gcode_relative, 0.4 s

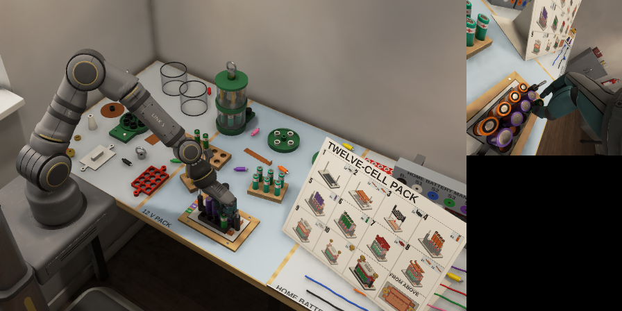R 315 -361 897, -1 0 -100, 0 -100 0, 11, tips 13 23 104, 13 56 106, 6 36 56. Base. Camera -459 -913 2029, 60 40 -69, 56 -83 0

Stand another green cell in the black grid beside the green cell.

G91 G1 X0.5 Y0.7 Z15.8 A0.0 B0.0 C0.0 S13.5
M100 (thumb) 0.1 -3.5 0.0
M100 (index) 0.0 2.8 0.1
M100 (middle) 0.1 -0.7 1.9
